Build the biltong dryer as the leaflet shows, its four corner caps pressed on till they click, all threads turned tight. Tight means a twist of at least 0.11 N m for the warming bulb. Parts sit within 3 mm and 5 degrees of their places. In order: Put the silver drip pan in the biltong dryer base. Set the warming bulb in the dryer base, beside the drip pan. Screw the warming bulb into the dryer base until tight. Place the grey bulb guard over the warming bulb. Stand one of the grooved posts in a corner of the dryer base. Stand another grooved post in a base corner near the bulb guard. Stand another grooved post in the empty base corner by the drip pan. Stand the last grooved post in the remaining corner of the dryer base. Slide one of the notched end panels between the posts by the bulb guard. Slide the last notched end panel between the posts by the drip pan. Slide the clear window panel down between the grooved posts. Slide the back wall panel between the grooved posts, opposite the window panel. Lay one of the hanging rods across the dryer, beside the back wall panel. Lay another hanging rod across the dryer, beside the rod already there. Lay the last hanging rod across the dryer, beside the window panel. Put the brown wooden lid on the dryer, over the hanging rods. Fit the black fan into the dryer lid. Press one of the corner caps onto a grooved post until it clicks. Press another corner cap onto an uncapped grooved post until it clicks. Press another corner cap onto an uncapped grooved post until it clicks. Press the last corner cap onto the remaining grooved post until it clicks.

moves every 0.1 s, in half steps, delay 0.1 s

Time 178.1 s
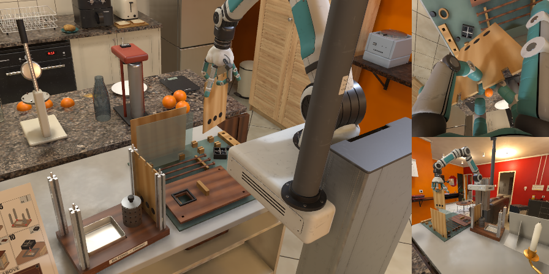C532 R513641576493600507421490560002t500491633i600467640m506507634r494507634l400468640e554523494

R469458401497476500500
R465460402497476500500
R461460404500476500500
R458462404500476500500
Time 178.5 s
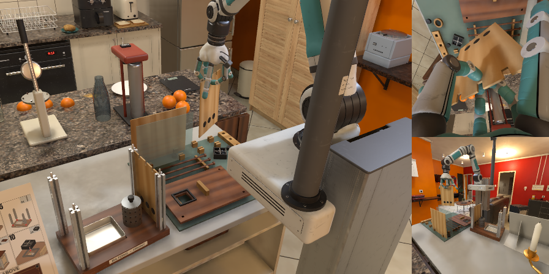C532 R506632555492600505411491545002t500491633i600467640m506507634r494507634l400468640e556515478

R456464402497478500500
R455466404497478500500t500515487i499501500m489484484r511486484
R454468405499476501500
R454468405499476501500
